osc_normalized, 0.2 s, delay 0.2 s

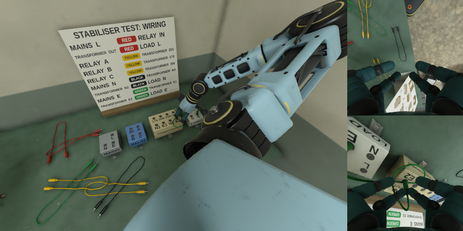R 290 -437 103, 30 12 -94, -10 99 10, 33, tips 19 -24 109, 19 24 109, -19 12 129, -19 -5 126. L 459 333 331, 0 0 -100, -67 74 0, 32, tips 19 24 109, 19 -24 109, -19 -17 131, -19 16 131. Base. Head -57 50. Camera 92 -63 617, 34 -54 -77, -84 -54 0

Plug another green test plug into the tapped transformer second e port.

[0.001, -0.003, -0.002, 0.000, 0.000, 0.000, 0.42, 0.000, 0.000, 0.000, 0.000, 0.000, 0.000, 0.000, 0.010, 0.013, 0.000, -0.038, 0.014, 0.003, -0.005, 0.000, 0.000, 0.000, 0.000, 0.43, 0.000, 0.000, 0.000, 0.000, 0.000, 0.000, 0.000, 0.000, 0.000, 0.000, 0.000, 0.000, 0.000, 0.000, 0.000, 0.000, 0.000]
